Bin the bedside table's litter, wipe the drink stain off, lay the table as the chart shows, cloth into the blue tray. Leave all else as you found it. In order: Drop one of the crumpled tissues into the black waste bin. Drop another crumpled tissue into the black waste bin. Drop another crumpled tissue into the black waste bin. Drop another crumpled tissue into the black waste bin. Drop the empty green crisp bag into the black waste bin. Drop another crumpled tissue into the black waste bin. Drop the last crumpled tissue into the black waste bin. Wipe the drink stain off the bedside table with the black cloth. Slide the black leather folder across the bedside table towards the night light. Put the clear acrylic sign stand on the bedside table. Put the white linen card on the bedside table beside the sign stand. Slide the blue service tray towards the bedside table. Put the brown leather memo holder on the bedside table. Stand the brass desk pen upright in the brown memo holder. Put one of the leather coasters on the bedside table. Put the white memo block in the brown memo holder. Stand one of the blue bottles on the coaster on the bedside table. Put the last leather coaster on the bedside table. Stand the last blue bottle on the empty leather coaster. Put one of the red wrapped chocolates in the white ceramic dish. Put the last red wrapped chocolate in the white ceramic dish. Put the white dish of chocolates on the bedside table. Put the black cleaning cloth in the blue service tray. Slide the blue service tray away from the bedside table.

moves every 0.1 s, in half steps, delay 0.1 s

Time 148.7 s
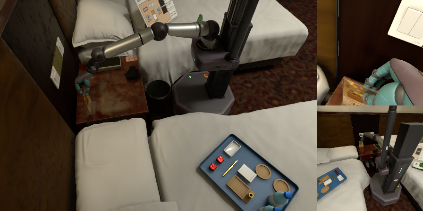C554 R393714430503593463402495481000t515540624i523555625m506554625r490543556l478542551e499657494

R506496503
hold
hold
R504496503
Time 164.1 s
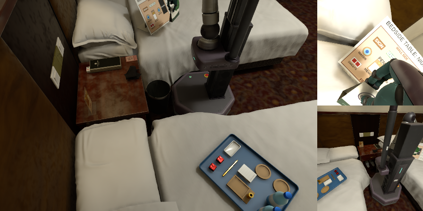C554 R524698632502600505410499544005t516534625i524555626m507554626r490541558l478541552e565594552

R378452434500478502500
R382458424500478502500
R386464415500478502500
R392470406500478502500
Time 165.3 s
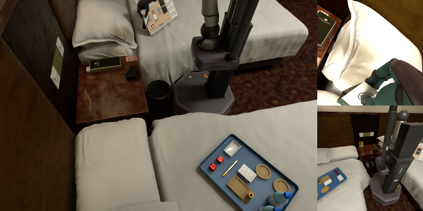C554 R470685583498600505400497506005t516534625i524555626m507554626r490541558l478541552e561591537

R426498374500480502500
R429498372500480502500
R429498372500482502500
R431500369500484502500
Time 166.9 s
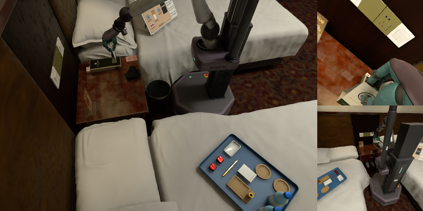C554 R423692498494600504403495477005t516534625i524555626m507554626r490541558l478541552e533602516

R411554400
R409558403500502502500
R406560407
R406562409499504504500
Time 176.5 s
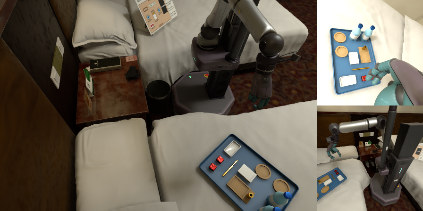C554 R601666381500597524500524403050t515515625i524580626m507579625r490540566l478540559e580600482

R489518496498492500500t500506500i500495500m500495500
R478540488494482497500
R464570477491470496500t500506500i500494500m500495500
R455586471489462496500t500505500i500494500m500495500
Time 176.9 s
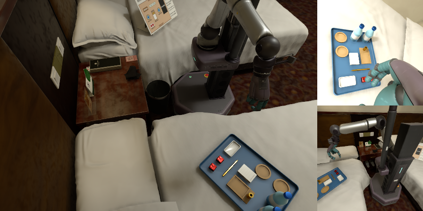C554 R600668380500597523503523403042t515519625i524576626m507576625r490540566l478540559e579601481

R447596467487458495500t500504500i500495500m500495500
R444602465485456495500t500504499i499497499m500498499e439534456
R442604464485456493500t499501500i499498500m499500500
R442604464485456495500i500499500m500499500
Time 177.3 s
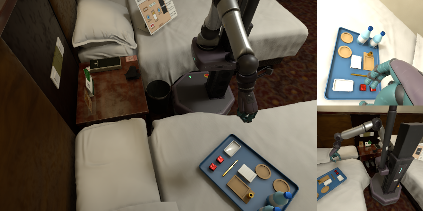C554 R591686373498599515529515406031t516524624i524570625m507570625r490540566l478540559e571604476

R444606465485456495500
R446608465485456495500
R449612468487460495500t500501500
R456614473487464495500
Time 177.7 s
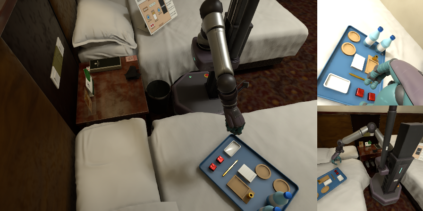C554 R581704367498600506553506415031t515524625i524569626m507569625r490540566l478540559e557614467

R467616479491472496500
R476616485493480497500
R487614493
R494608499
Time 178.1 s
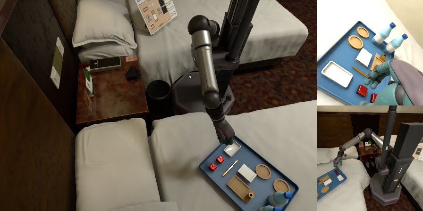C554 R576721363499600501565502424030t515524625i524569626m507569625r490540566l478540559e545629460

R500592502
R502574502
R500546502
hold
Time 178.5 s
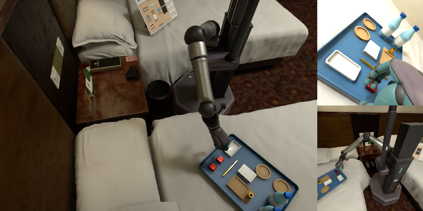C554 R575738362500600501566501425030t515524625i524569626m507569625r490540566l478540559e542639455

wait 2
R502498500
hold
R502508500t500504499i500498500m500499500
R502528500t501508498i499496499m500497499r500501498l501500498
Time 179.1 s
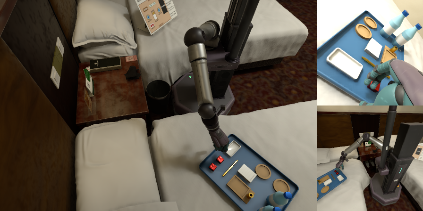C554 R575740362500600500566500425030t515525625i524569626m507569625r490540566l478540559e541641454

R502544500498500500500t500503499i500499499m500499500r500501500l501500500
R502552500t500505499i500498499m500498499r500500499l501500499
R502544500t500504500i500498500r500500497l500500498
Rt500504499r500500497
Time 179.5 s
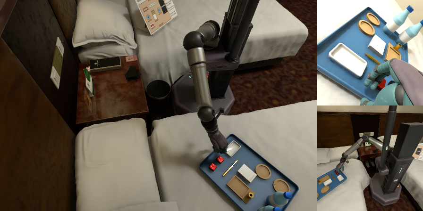C554 R576747362500600500566500425021t515531623i524566624m507567624r490540565l479540558e541645453

Rt500496501i500501501m500500501r500500502l500499502
Rr500500502l500500502
R502500502r500500502l500500502
Rr500500501l500500501
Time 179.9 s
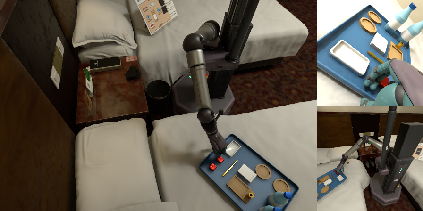C554 R576749362500600500566500425023t515529624i524566625m507567625r490540565l479539559e540647452

Rt500499500
hold
hold
R502498500
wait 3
R500500502
R500502502
R500504502
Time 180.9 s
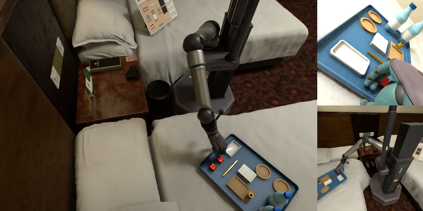C554 R576750362500600500566500425024t515528624i524566625m507567625r490540566l478539560e540648452

R500506502
R502508502
R502508502
R502508502
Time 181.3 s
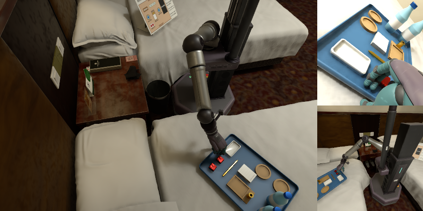C554 R576751362500600500566500425024t515528624i524566625m507567625r490540566l478539560e540648452

R500498502
R500498502
hold
hold
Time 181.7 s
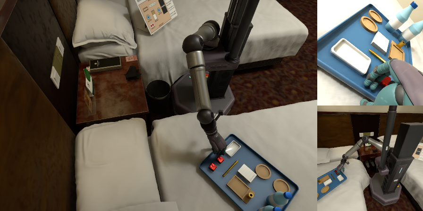C554 R576751362500600500566500425024t515528624i524566625m507567625r490540566l478539560e540649452

hold
hold
Rt500503500i500496500m500497500
Rt500504500i500495500m500496500
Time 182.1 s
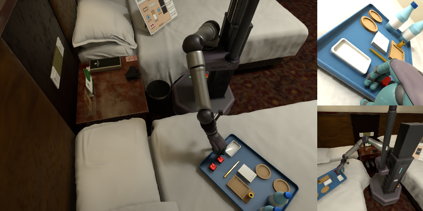C554 R576751362500600500566500425024t515528624i524566625m507567625r490540566l478539560e540649452

Rt500504500i500494500m500495500
Rt500504500i500494499m500495500
Rt500503500i500494499m500495500
Rt500503500i500494500m500495500
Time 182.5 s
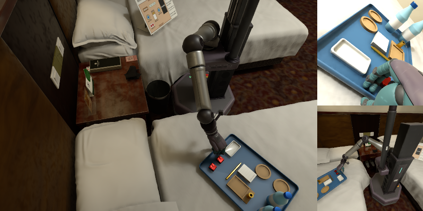C554 R576751362500600500566500425014t515532624i524561626m507561625r490540566l478539560e540649452

Rt500503500m500495500
Rt500504500i500495500m500495500
Rt500504500i500494499m500495500
Rt500504500m500495500
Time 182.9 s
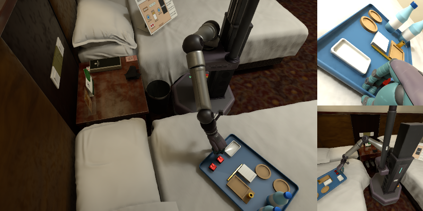C554 R576751362500600500566500425006t515535624i524556626m507556625r490540566l478539560e540649452

Rt500502499i499498499m499498499
Rt501515494i497493497m499493496r500500498l500500498
Rt503526487i496487494m498488492r500500497l501500497
Rt504531485i496484493m499485491
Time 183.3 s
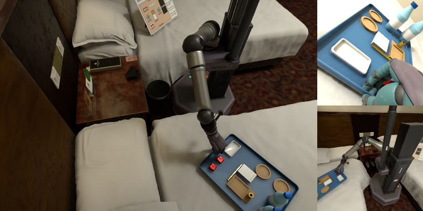C554 R576751362500600500566500425000t515538624i523553625m506553625r490540565l478539559e540649452

Rr500500497l501501497
Rr500500497
Rl500500498
Rr500500497l500500498
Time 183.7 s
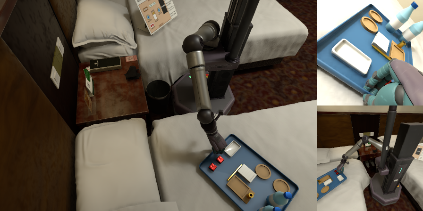C554 R576751362500600500566500425000t514539623i521552625m503552625r490540561l479540555e540649452

hold
Rr500501497l500501498
hold
hold
Rt504529485r500501499l500501499
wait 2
R498496502r499501499l500501499
R498494502
R495494505
R490492510
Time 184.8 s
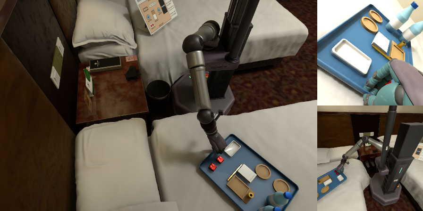C554 R576751363500600500566500425000t514540623i521553625m503553625r490542556l478542551e540649452

R482492519
R474492528t504527486i498483492m501484490r500501500
R468494539
R463496546
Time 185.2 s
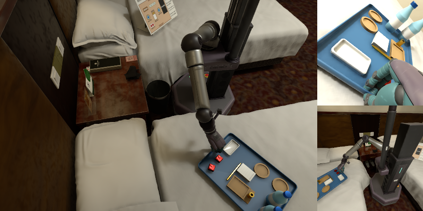C554 R574751364500600500566500425000t514540623i523553626m505553625r490542556l478542551e538647454

R457496553t500529486i492486493m498486492
R453494556
R449496562
R445496563t504528486i495484492m501483490
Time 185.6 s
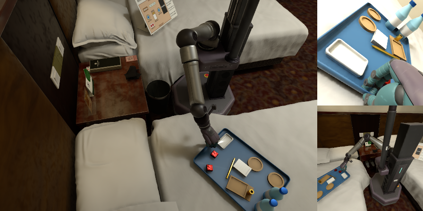C554 R568751371500600499566499425000t515540623i525552625m505553625r490543556l478542551e531644459

R445496565
R447498563
R452498560
R455498553t502527487i494483492m498484491
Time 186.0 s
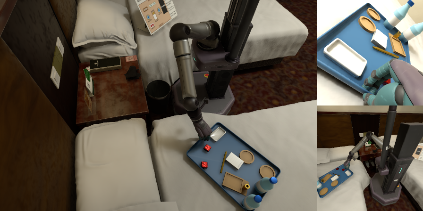C554 R559750382500600499566499425000t515540623i525553625m507554625r490543556l478542551e523642467

R460498547
R466498540
R476500532
R481500525
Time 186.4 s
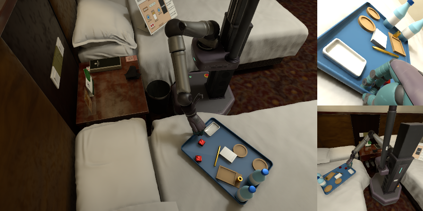C554 R553750388500600499566499425000t515540623i529552625m505553625r490543556l478542551e518640473

R487502516t503528486m500484490
R492502511
Ri491483491
hold
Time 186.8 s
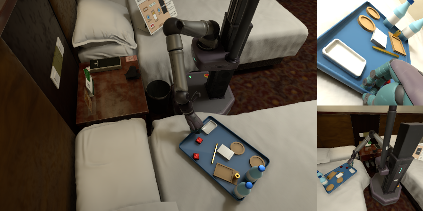C554 R550751392500600499566499425000t515540623i528552625m505553625r490543556l478542551e516640476

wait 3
R498498502
R498500502
R498502502
R500504502
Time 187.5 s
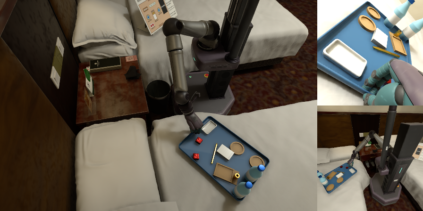C554 R550751392500600499566499425000t514540623i524553625m505554625r490543556l478542551e516641475

R500506502
Rt504521491i496486494m500487493
R500502502t501507497i499495498m500495498
Rt500499500i500501500m500501500
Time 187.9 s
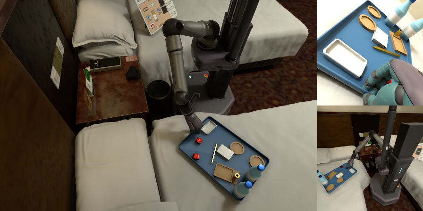C554 R550752392500600500566499425000t514540623i524553625m504554625r490543556l478542551e516641475

Rt500497500i501503500m501503500
Rt500496500i500505500m500505500
R502498500t501492501i501509500m501507500r500499502l501498503
Rt501495501i500510500m501507500r500498506l501497504
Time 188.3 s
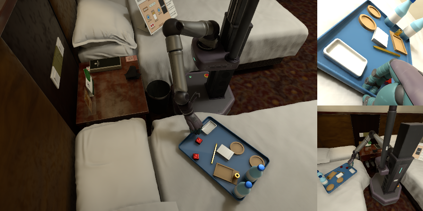C554 R549752392500600500566500425006t514536623i524556625m505558625r490543556l478542551e516641475

Ri500509500r500499504l500499504
Ri499504500m501501500l500499502
Ri499499500r500500502l500500502
Ri500497501
R502484502r500500502
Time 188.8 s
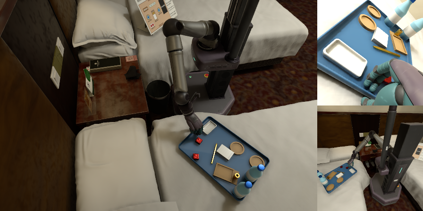C554 R550752392500600500566500425017t515532624i524565625m506563625r490541561l478540556e516641475

R502456502r500500502l501500502
R500422502r500500502
R500390500r500500502
R500368500l500500501
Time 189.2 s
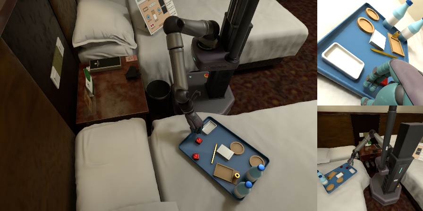C554 R550747392500600500566500425016t515532624i524562626m506563625r490541564l479540558e517637477

R504358501500502500500r500499501
R504354499502506500500t500488500i500511500m500511500r500499501l500499501
R507354493502514500500t500483500i500517500m500517500
R511362486504524501500
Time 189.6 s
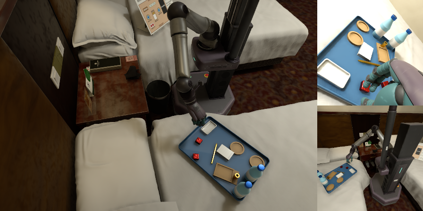C554 R550724392500600500565500424020t515530624i524565626m506565625r490540565l478539559e523623484

R514378480506536501500t500492500m500507500
R517400477508544502500
R517420475507548503500
R517438473507548503500
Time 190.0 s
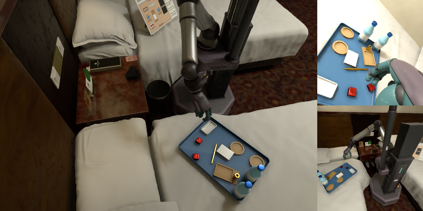C554 R551704389500600503551503414049t515515625i524579626m506579625r490540566l478539559e535610488

R517450473507548503500
R517458473507548503500
R517462475507546503500
R514466478507542503500
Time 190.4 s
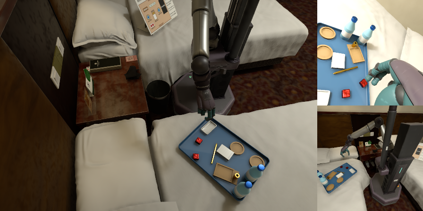C554 R554695384499600508525508404050t515514625i524579626m506579625r490540566l478539559e549604486

R512472482506534503500
R509480487504524503500
R505488495
hold
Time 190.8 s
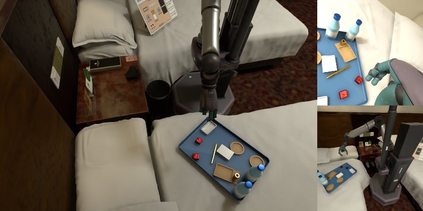C554 R556690381500599511504511401050t515514625i524579626m506579625r490540566l478539559e558602484

hold
hold
R509514483500504500500t500495500i500505500m500505500
R519530465498508500500t500483500i500516500m500517500
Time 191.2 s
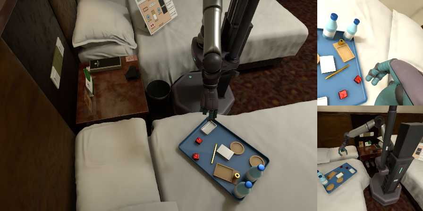C554 R556689381500599512502512401050t515514625i524579626m506579625r490540566l478539559e559601484

R532554441496514501500
R538568428496518501500
R542576417494520501500
R545580413494522501500
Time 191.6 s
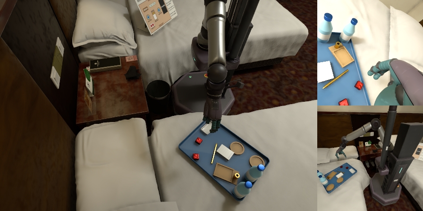C554 R561698371500599510494510401082t515498625i524595626m506596625r490540566l478539559e562606476

R545582413494522501500
R546582411493524503500
R546582411493522503500
R546582411491522502500
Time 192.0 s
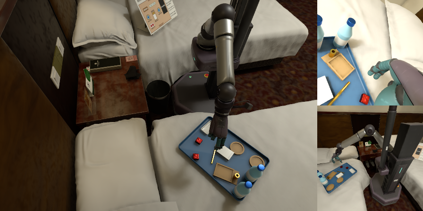C554 R568712356501600508481508402083t515497625i524595626m506596625r490540566l478539559e570617461

R546582411492522500500
R545580413492522500500
R545578415494522501500
R542574420494520501500
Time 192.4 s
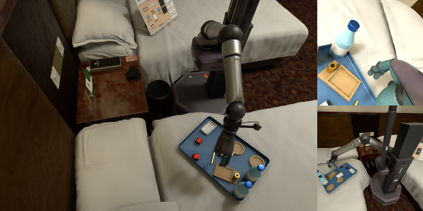C554 R576726341501600504469504405083t515497625i524595626m506596625r490540566l478539559e580634449

R533562433494518501500
R526546450496514501500
R515526472
hold
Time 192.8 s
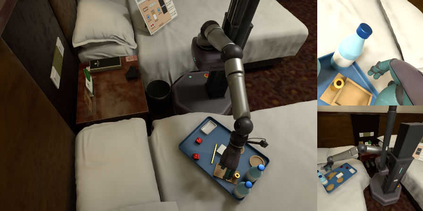C554 R581736330501600501460502408083t515497625i524595626m506596625r490540566l478539559e586655441

hold
R500498500498500500500
hold
hold
R500516502
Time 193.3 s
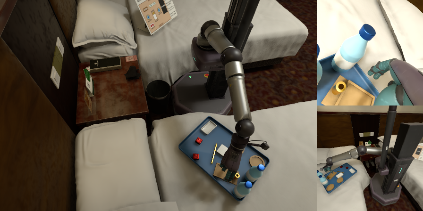C554 R582737328501600501459501409083t515497625i524595626m506596625r490540566l478539559e587659440

R500536502
R500554502
R497562504
R497556504
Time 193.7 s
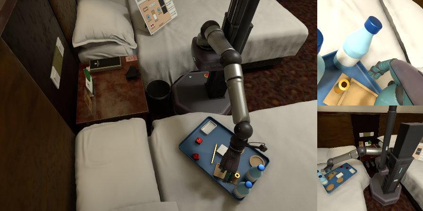C554 R582743328501600501459501409083t515497625i524595626m506596625r490540566l478539559e587663440

R500546502
R500526502
hold
R500502502
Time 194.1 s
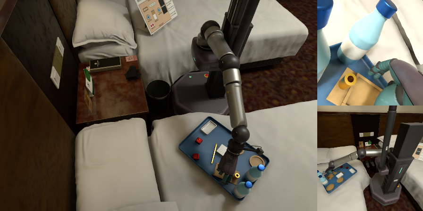C554 R582750328501600501459501409083t515497625i524595626m506596625r490540566l478539559e587669439

hold
hold
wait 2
R501498504
R501500504
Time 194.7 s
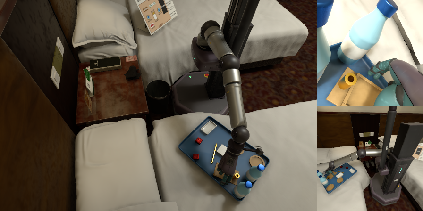C554 R582750328501600501459501409083t515497625i524595626m506596625r490540566l478539559e587669439

R501504504
R500506502
R500508502
R500508502
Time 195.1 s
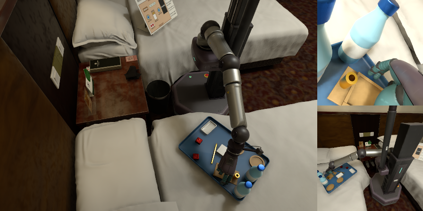C554 R582751329501600501459501409083t515497625i524595626m506596625r490540566l478539559e587669439

R500498502
hold
hold
hold
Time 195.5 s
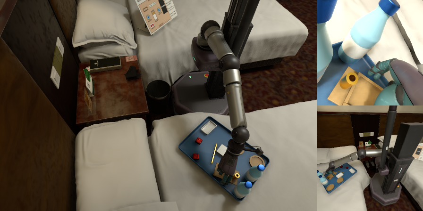C554 R582751328501600500459500409083t515497625i524595626m506595625r490540566l478539559e587670439

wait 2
R499498504
Rm500502500
Rt500504500i500497500m500496500
hold
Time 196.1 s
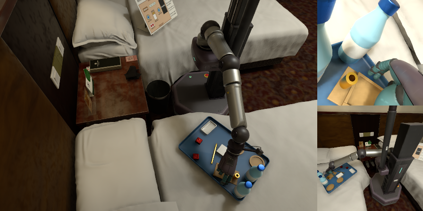C554 R582751329501600500459501409083t515497625i524595626m507596625r490540566l478539559e587669439

Rt500504500m500495500
Rt500504500i500497500m500495500
Rt500499500m500495500
Ri500497500m500495500
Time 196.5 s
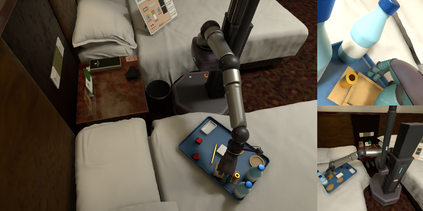C554 R582751329501600501459501409075t515501625i524592626m506590625r490540566l478539559e587669439

Ri500497500m500495500
Rm500495500
Ri500497500m500501500
Ri500497500
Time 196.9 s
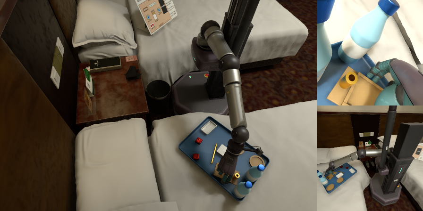C554 R582751329501600501459501409072t515499624i524588626m506585626r490540566l478539559e587669439

Rm500502500
Ri500497500
Ri500497500
Ri500501500
Rt500506501i499499500m500497500
Rt501514501i499496500m500493499r500500497l501501498
Rt501519500i499492499m500491498
